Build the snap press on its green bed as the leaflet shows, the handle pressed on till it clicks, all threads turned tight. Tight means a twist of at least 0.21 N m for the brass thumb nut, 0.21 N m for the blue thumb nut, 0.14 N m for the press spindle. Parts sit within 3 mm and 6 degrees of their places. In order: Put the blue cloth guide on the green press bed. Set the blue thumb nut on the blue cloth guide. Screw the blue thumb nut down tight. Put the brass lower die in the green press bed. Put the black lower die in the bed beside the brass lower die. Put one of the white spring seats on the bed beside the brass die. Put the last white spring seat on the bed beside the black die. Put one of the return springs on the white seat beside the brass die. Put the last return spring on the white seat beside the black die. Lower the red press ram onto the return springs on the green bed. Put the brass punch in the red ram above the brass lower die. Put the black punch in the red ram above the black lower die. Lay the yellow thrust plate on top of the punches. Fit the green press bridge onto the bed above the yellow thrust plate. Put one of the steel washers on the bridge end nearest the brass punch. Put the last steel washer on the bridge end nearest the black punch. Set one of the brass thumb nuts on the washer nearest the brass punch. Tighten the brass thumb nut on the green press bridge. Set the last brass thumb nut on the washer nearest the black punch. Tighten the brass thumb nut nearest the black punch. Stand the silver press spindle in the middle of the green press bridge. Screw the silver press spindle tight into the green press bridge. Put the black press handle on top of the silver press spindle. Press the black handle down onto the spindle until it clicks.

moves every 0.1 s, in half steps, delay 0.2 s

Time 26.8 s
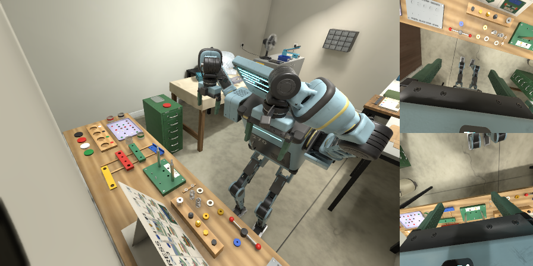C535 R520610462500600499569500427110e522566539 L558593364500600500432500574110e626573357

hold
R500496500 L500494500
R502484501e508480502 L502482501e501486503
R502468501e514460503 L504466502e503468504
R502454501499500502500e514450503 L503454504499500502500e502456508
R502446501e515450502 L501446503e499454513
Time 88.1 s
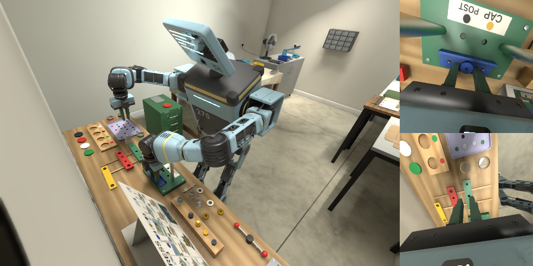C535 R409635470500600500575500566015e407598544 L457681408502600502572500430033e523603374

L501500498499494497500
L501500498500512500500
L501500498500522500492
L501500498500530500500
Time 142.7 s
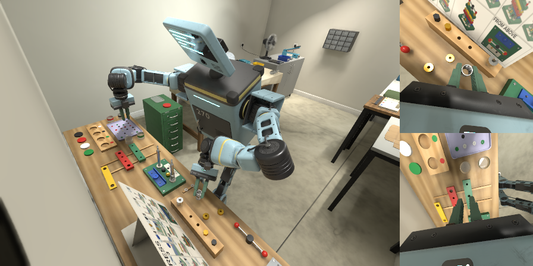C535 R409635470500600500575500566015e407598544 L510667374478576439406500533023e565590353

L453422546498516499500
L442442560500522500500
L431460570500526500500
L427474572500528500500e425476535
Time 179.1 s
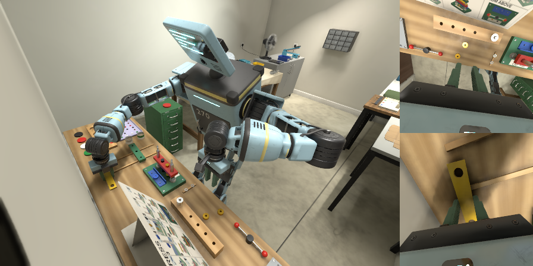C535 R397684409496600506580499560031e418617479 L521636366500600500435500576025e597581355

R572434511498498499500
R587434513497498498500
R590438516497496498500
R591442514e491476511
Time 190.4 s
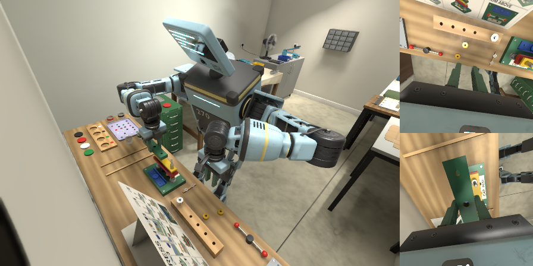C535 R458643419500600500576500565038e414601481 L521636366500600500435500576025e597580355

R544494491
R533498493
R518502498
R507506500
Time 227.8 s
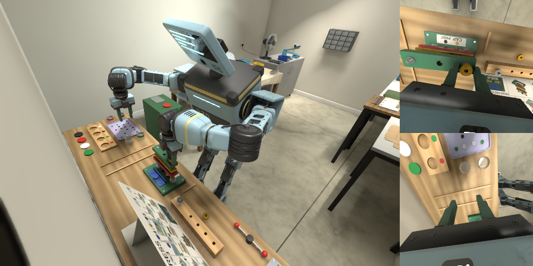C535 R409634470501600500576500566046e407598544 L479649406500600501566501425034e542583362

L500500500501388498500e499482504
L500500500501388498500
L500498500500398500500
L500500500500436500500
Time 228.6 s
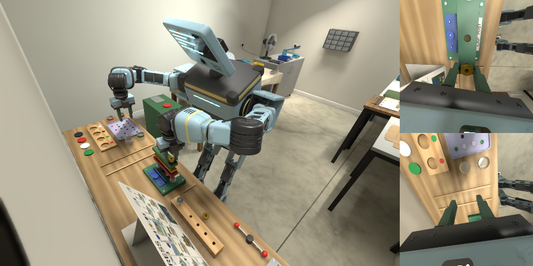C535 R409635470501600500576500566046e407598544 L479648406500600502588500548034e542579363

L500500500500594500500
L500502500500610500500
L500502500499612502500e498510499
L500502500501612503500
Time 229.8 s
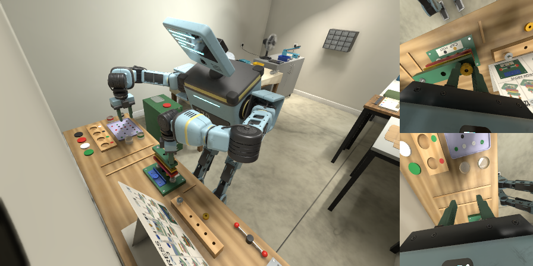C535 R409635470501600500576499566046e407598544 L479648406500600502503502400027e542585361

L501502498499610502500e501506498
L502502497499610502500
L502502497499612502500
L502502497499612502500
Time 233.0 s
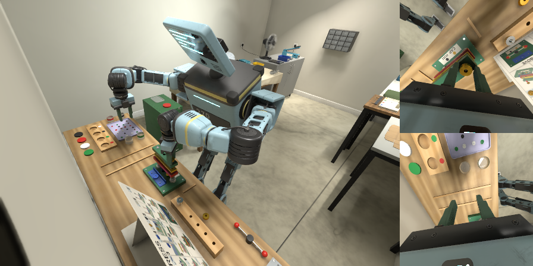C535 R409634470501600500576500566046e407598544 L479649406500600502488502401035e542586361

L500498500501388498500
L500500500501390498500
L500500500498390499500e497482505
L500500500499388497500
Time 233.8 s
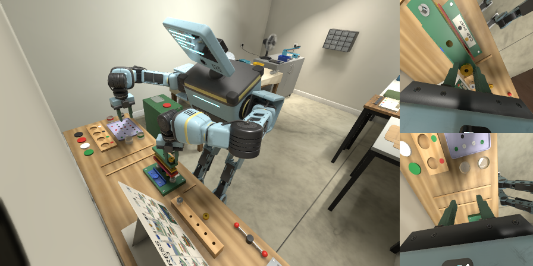C535 R409635470501600500576500566046e407598544 L479649406500600502600500501035e542581362

L500500500500478500500
hold
hold
L500500500500548500488e500500500
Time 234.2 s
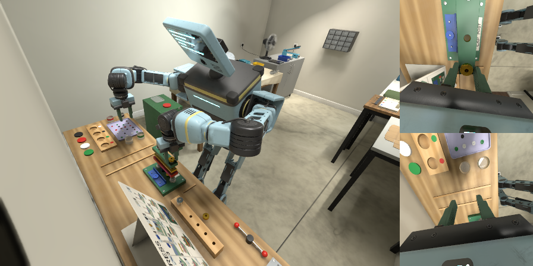C535 R409635470501600500576500566046e407598544 L479649406499600502588500548035e542580363

L500500500500594500500
L500502500500608500500
L500502500500610500500
L500502500499612502500
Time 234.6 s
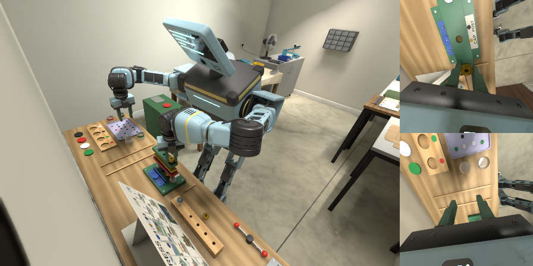C535 R409634470501600500576500566046e407598544 L479649406500600502599500515026e542580362

L500502500499612502497e502510497
L500502500500612500500
L500502500502612501500
L501502498501610503500e501508498
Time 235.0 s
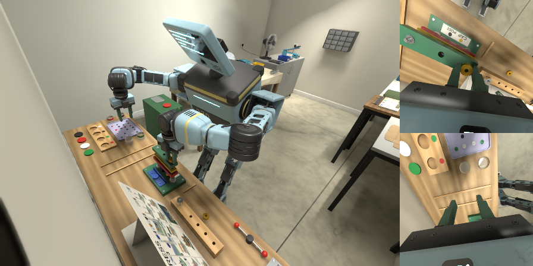C535 R409635470501600500576500566046e407598544 L479649406500600501577501436026e542583362

L501502498499610502500
L501502498499612502500
L501502498500612500500
L501502498500610500500
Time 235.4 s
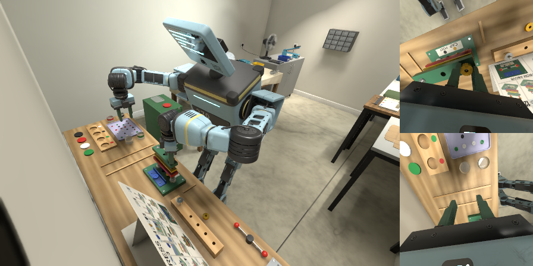C535 R409635470501600500576500566046e407598544 L479649406500600502503502400026e542586362

L501502498499610502500e500502500
L501502498499612502500
L502502497500612500500
L502502497500610500500
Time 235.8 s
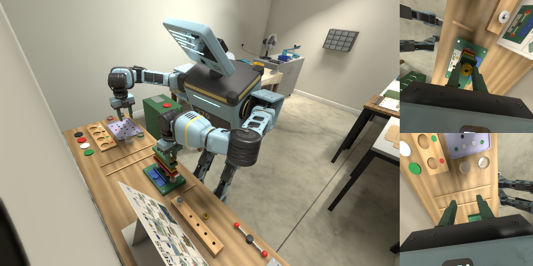C535 R409634470501600500576500566046e407598544 L479649406500600502427501432026e542588361

L499502497502610501500
L499502497502612501500
L499502497499612502500e500500500
L499502497499610502500
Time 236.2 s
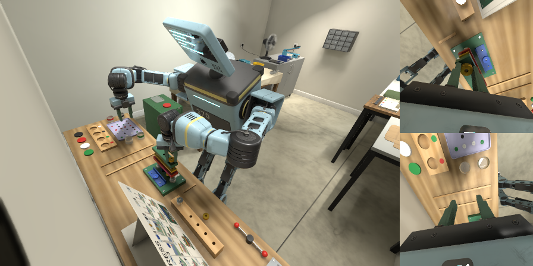C535 R409635470501600500576500566046e407598544 L479649406500600502401500510026e542590361

L499502497499610502500
L499502497501610503500
L499502497501612503500
L499500497499612502500e500502500
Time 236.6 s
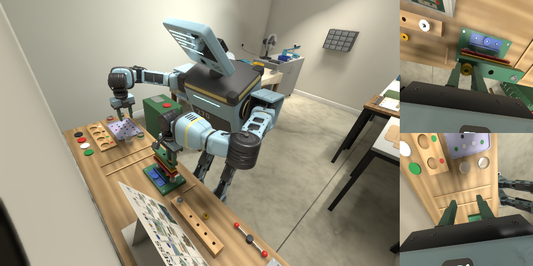C535 R409635470501600500576500566046e407598544 L479649406500600502442499581025e542591361

L499500497499596502509
L498500499500516500500
L500500500500434500500
L500500500498396499500e499490502
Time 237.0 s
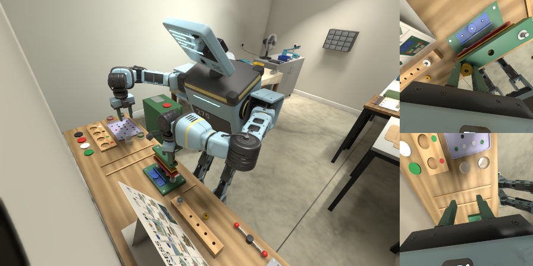C535 R409634470501600500576500566046e407598544 L479649406500600502518498598032e542592361

L500500500499388497500
L499500502501390498500
L500502500500390500500
L500500500500388500500e503490499
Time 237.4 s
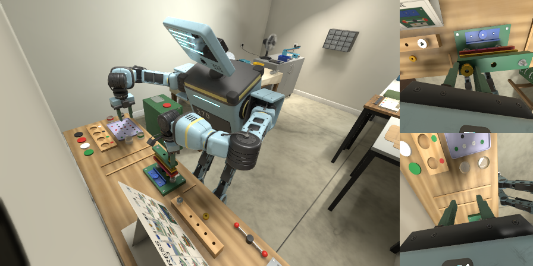C535 R409634470501600500576500566046e407598544 L479649406500600502454499589035e542591361

L500498500500388500500
L500500500500388500500
L500500500501390498500
L500500500501390498500e499488502
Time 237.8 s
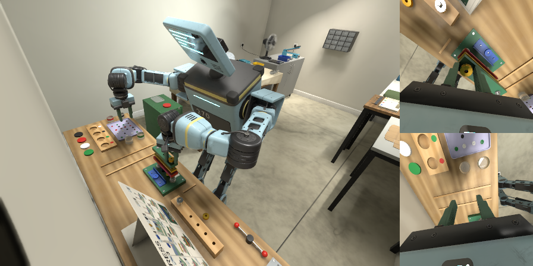C535 R409634470501600500576500566046e407598544 L479649406500600502403499525035e542590361

L500500500500388500500
L500500500500388500500
L500500500501390498500
L500500500501390498500
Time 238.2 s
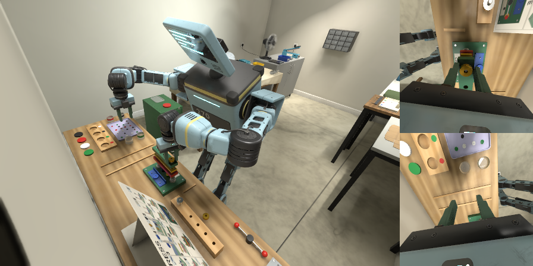C535 R409635470501600500576499566046e407598544 L479649406500600502417501444035e542588361

L500500500499388497500e498484503
L500500500499388497500
L500498500500390500500
L500500500500390500500
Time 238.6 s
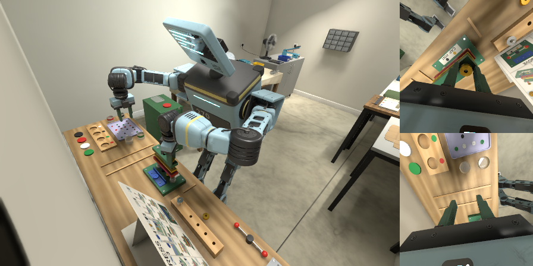C535 R409635470501600500576500566046e407598544 L479649406500600502488502401035e542586361

L500500500500388500500
L500500500501388498500e497484505
L500500500501390498500
L500500500499390497500
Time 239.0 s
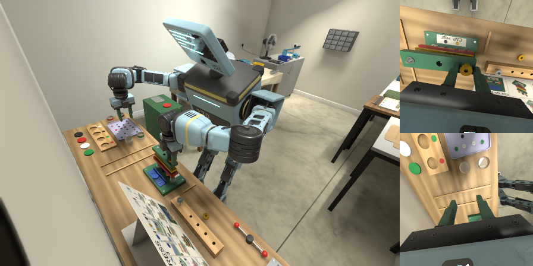C535 R409635470501600500576500566046e407598544 L479649406499600502566502425035e542585362

L500500500501388498500
L500500500500388500500
L500500500498396499500
L500500500500436500500
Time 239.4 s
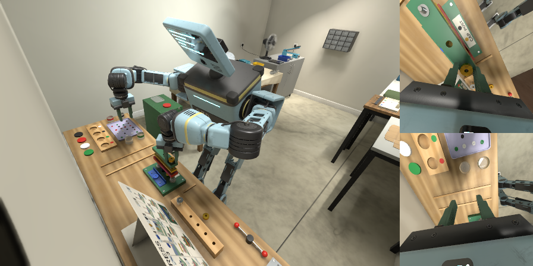C535 R409634470501600500576500566046e407598544 L479649406500600502600500500035e542582362

hold
L500500500500498500500
hold
L500500500500508500488
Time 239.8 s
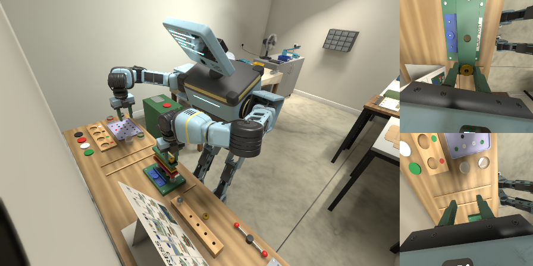C535 R409635470501600500576500566046e407598544 L479649406499600502588500548035e542580362

L500500500500548500500e500500500
L500500500500590500500
L500500500500608500500
L500500500499610502500
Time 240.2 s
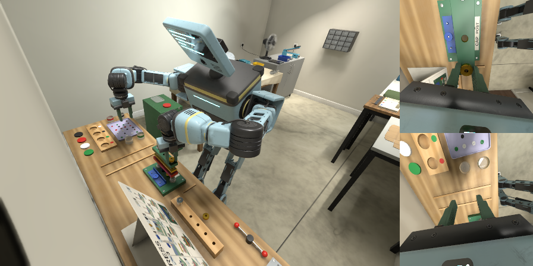C535 R409635470501600500576500566046e407598544 L479649406500600502594500534027e542580362

L500500500499610502495e501506498
L500500500500612500500
L500500500500612500500
L501500498501610503500
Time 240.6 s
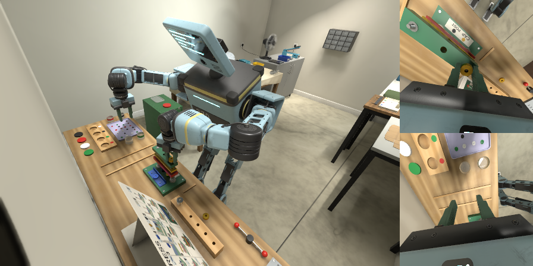C535 R409634470501600500576500566046e407598544 L479649406500600501588501453027e542583362

L501500498501610503500
L501500498500612500500e501506498
L501500498500612500500
L501500498500610500500
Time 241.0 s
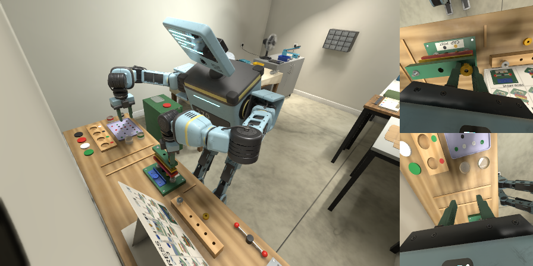C535 R409635470501600500576500566046e407598544 L479649406499600502524502403027e542586361

L501500498499610502500
L501500498499612502500e501504498
L501500498500612500500
L501500498500610500500
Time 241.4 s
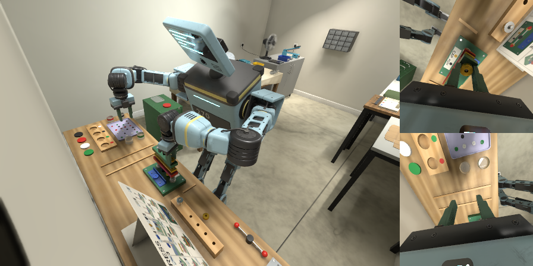C535 R409635470501600500576500566046e407598544 L479649406500600502443501418026e542588361

L501500498499610502500
L501500498499612502500e500504500
L501500498500612500500
L499500497500612500500
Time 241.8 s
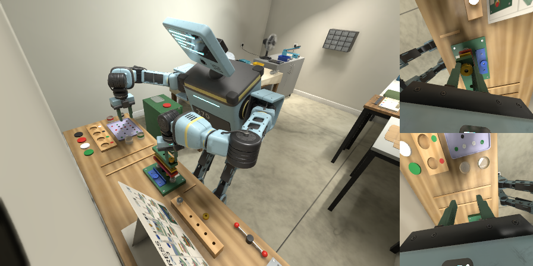C535 R409634470501600500576500566046e407598544 L479649406500600502401500489026e542590361

L499500497500612500500
L502500501500472500500
hold
hold
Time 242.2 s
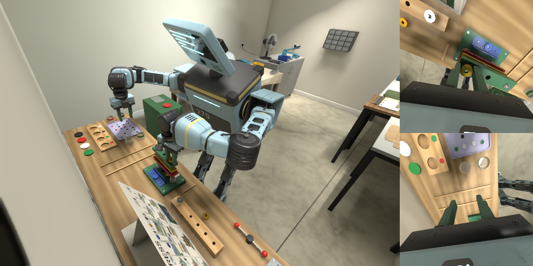C535 R409635470501600500576500566046e407598544 L479649406500600502426499567028e542591361

hold
hold
L502500504500512500490
L502500504500526500500
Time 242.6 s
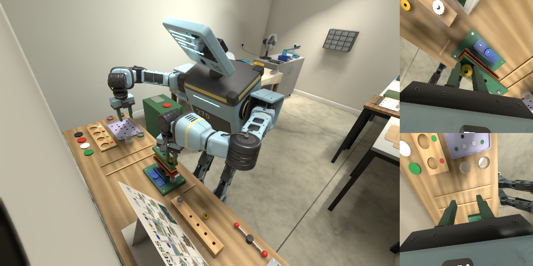C535 R409635470501600500576500566046e407598544 L479649406500600501408499539027e542591361

L502500504501532498500
L502500504501530498500e500496500
L502500504500520500500
L502500504500508500500
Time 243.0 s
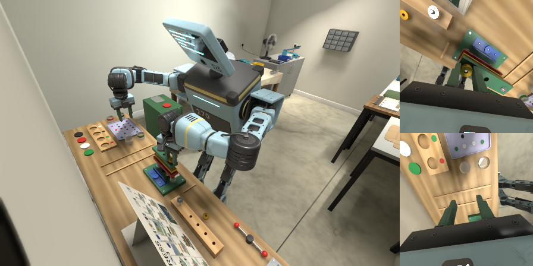C535 R409635470501600500576499566046e407598544 L479649406500600501415499552026e542592361

hold
hold
L501500503501514498500
L501500503501528498500
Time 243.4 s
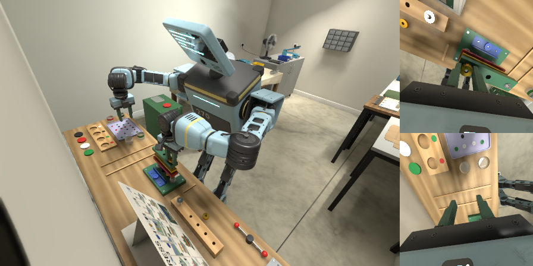C535 R409635470501600500576500566046e407598544 L479649406500600501420499560026e542591361

L502500501502532501500
L502500501502528501500
L500500500500518500500
hold
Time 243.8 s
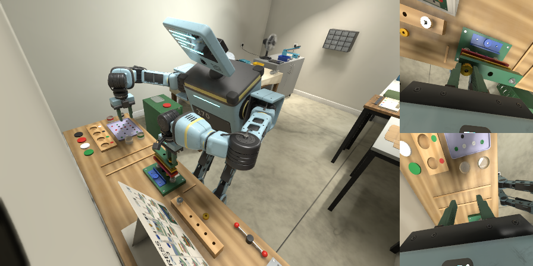C535 R409635470501600500576500566046e407598544 L479649406500600502431499572025e542592361

hold
L500500500500508500500
L500500500500516500500
L500500500500520500500
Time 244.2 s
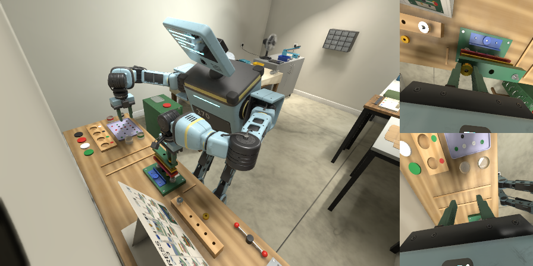C535 R409634470501600500576500566046e407598544 L479649406500600502436499577025e542592361

L500500500500518500500
hold
hold
hold
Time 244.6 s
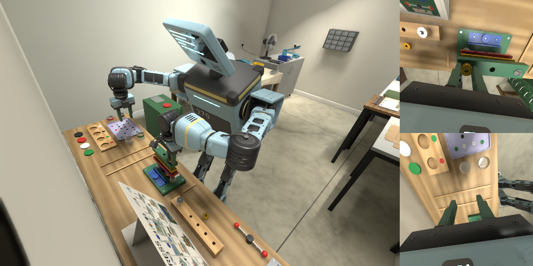C535 R409635470501600500576500566046e407598544 L479649406501600502445499584025e542592361

L502500501500504500510
hold
hold
L500500500
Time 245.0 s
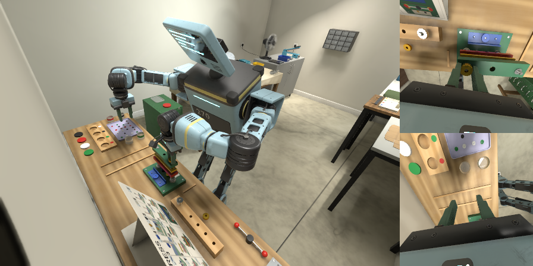C535 R409635470501600500576500566046e407598544 L479649406501600502447499585032e542592361

L500488500
L501464498500498500500
L511454486499492502504
L530468465499480502500e545478482
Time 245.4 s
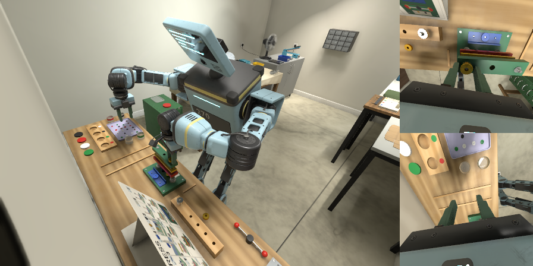C535 R409635470501600500576500566046e407598544 L479647406501600502447499585035e542592361

L547496447500470500500e564490475
L554526439500466500500
L555546438500464500500
L554550439500464500500
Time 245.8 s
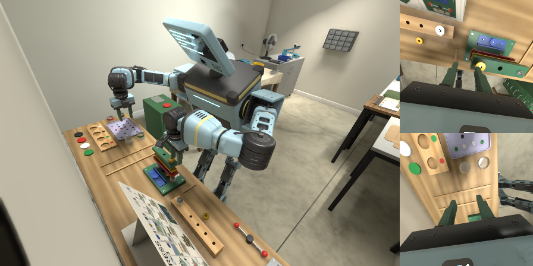C535 R409634470501600500576500566046e407598544 L487643398500600501434499575039e551588357

L554550439500464500500
L554550439500464500500
L554550439498464499500
L554548439498464499500
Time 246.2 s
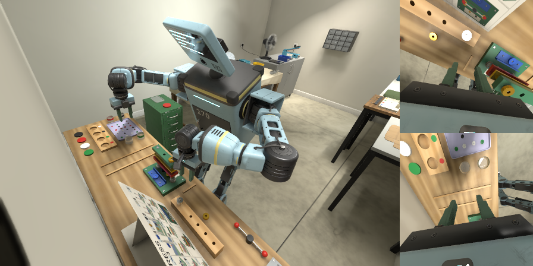C535 R409635470501600500576500566046e407598544 L499654384499600501416499554039e568594353

L552548438500464500500e567516500
L553550437500464500500
L551550443498468499500
L544548450498472499500
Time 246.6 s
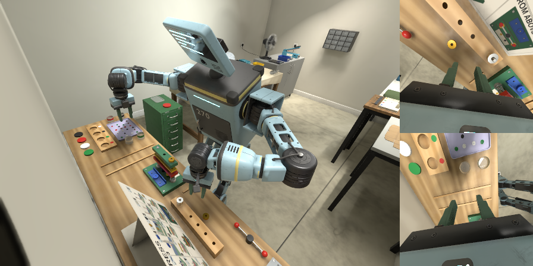C535 R409635470501600500576500566046e407598544 L510665370499600501404499528039e583599352

L530544465500478500500
L514536483
L503524495
L499512502
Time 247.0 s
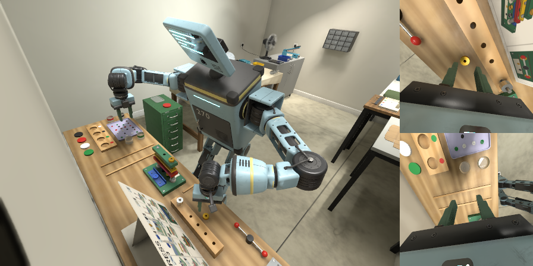C535 R409634470501600500576500566046e407598544 L519675361500600501400500509039e594603353

hold
hold
hold
hold
hold
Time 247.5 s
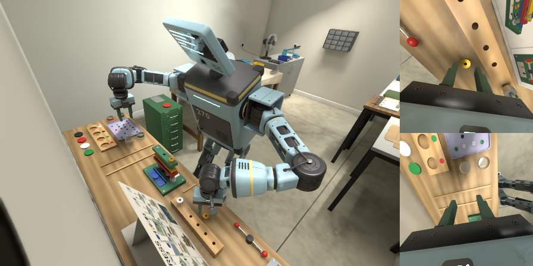C535 R409635470501600500576500566046e407598544 L519677361500600500400500510039e594604353

hold
L502514501497498501500
L502530504
L502536504500498500500
L502534501
L502528501
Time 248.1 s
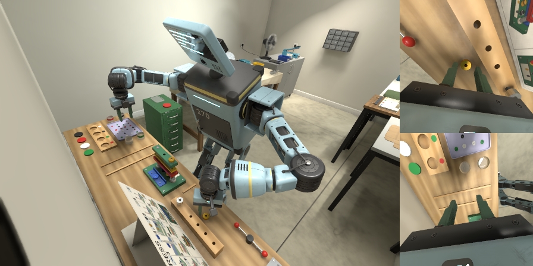C535 R409635470501600500576500566046e407598544 L519682362499600499400500509039e594606353

L500520500
hold
L500502500
L500500500500500500483
